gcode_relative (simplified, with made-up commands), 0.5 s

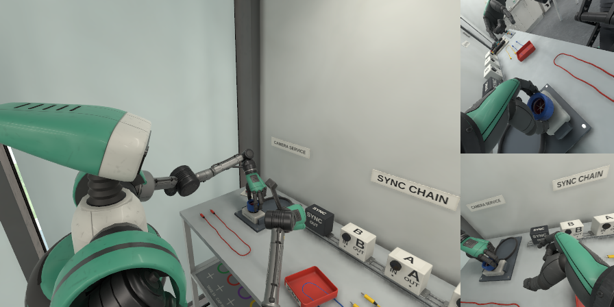R 532 43 199, 10 76 -64, 99 -13 0, 52, tips 15 1 125, 15 92 125, 6 43 74, -10 40 66, -21 39 60. L 575 312 83, -1 0 -100, 9 100 0, 59, tips 15 -10 125, 24 -84 125, 6 -83 125, -10 -40 66, -22 -39 59. Base. Camera 66 -549 714, 40 85 -36, 90 -44 -4

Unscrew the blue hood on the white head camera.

T1 G91 G1 X0.0 Y0.0 Z0.0 A0.0 B0.0 C0.0 S51.8
T2 G91 G1 X-0.8 Y-1.4 Z-0.8 A-0.1 B0.1 C19.5 S35.9
T2 M100 (thumb) 1.9 -26.6 -5.2
T2 M100 (index) -0.7 10.6 -1.4
T2 M100 (middle) -0.9 11.3 -2.7
T2 M100 (ring) 0.0 0.0 -2.6
T2 M100 (little) 0.7 -0.1 -2.4
